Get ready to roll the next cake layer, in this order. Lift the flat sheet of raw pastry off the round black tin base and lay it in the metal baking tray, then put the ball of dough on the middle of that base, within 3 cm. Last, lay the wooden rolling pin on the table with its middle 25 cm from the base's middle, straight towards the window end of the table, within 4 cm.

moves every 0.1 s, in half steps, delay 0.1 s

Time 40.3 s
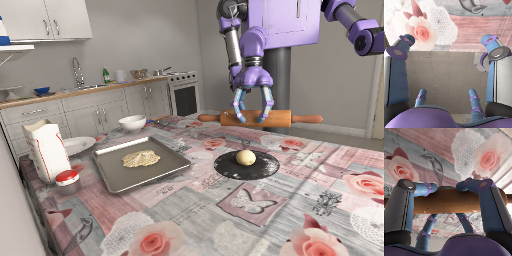C518 R550558441493598483540487409075t500451677i546494677m494546677r452507677 L676555381500600500400500501195t500610679i610500679m500390679r390500679

R528498399502484499500t499522491m524472487
R528500399502484499500
R528498399502484499500
R528496399500484497500
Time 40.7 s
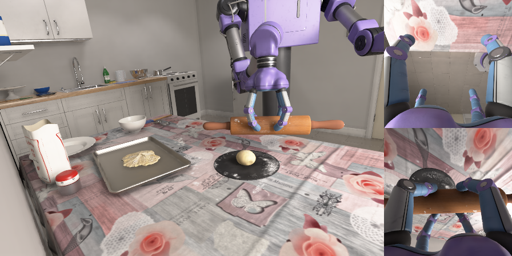C518 R556559420496599486551490414075t500451677i546494677m494546677r452507677 L676555381500600500400500501195t500610679i610500679m500390679r390500679

R530494397499486498500
R533494398500486500500
R534494399500484500500
R536498403499484498500
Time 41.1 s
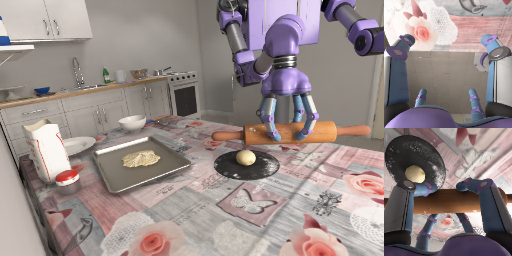C518 R562559398498599489560492420075t500451677i546494677m494546677r452507677 L676555381500600500400500501195t500610679i610500679m500390679r390500679

R540500408499486498500
R538506419496486498500
R536510430494486499500
R533516439493488500500
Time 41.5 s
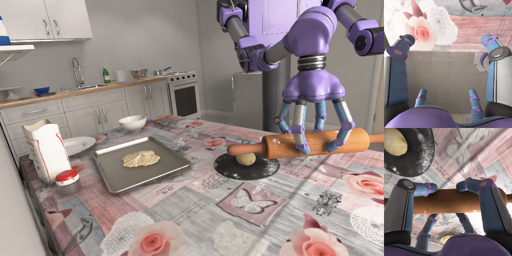C518 R570560378500600490569493428075t500451677i546494677m494546677r452507677 L677555381500600500400500501195t500610679i610500679m500390679r390500679

R530526449493490500500
R524540461494492499500
R514548478494496499500
R506550491
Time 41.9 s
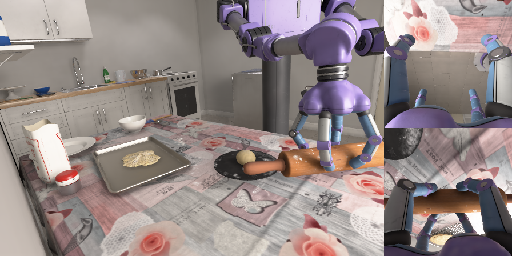C518 R576567368500599488574492433075t500451677i546494677m494546677r452507677 L676555381500600500400500501195t500610679i610500679m500390679r390500679

R502544496t499522492m524472487r529474487
R499530496t499522492
R499518498t499522492
R500514503t499522492
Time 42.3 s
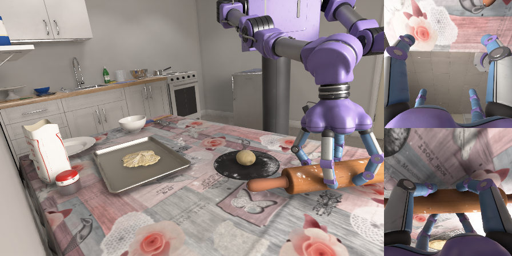C518 R577576366500599487575491434075t500451677i546494677m494546677r452507677 L676555381500600500400500501195t500610679i610500679m500390679r390500679

R500508500t499522492
Rt499522491
Rt499522491
R500498500t499522491
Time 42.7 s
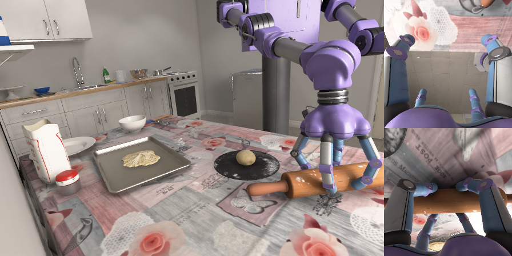C518 R577578367500599486574490434075t500451677i546494677m494546677r452507677 L676555381500600500400500501195t500610679i610500679m500390679r390500679

Rt499522491
R499500498t499518493i476519490m519476490r525480490
Rt500507498i491508498m507491498r509496498
Rt500499500i501500500m500501500r499500500
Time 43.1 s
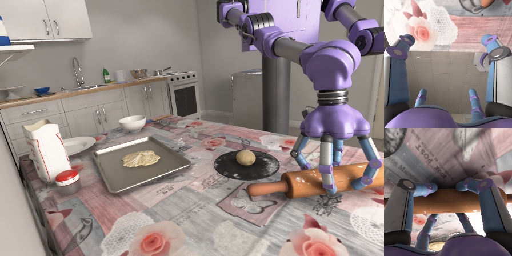C518 R577579367500599486574490434075t500451677i546494677m494546677r452507677 L676555381500600500400500501195t500610679i610500679m500390679r390500679

R502496499t500497500i503500500m500503500r497499500
Rt500495500i505501500m501504500r495498500
Rt500491501i511504501m504511501r491495501
Rt500490501i513505501m505511501r490495501
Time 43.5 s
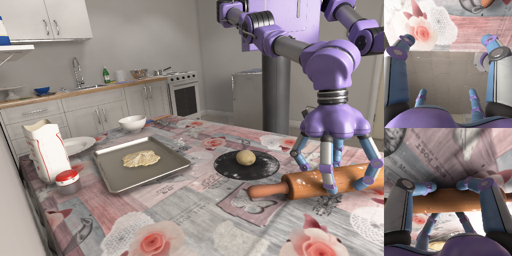C518 R577578366501599486574490434082t500448678i549493677m494549677r448508677 L677555381500600500400500501195t500610679i610500679m500390679r390500679

Rt500494501i509506501m505508501r492493501
Ri504504501r497495501
Rt500501500
Rt500495500i505501500m501506500r495499500
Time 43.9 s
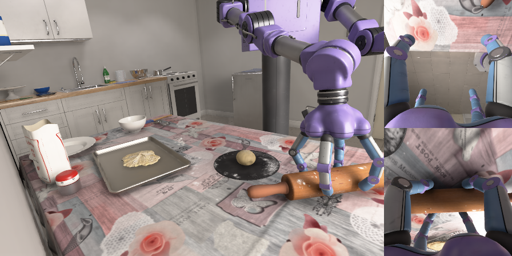C518 R577578367500599486574490434100t500440679i560499678m499559678r439501679 L676555381500600500400500501195t500610679i610500679m500390679r390500679

R500500500t500492500i507500500m500508500r493499500
R500496500t500493500m500508500r493500500
R501482502r496500500
R501468504
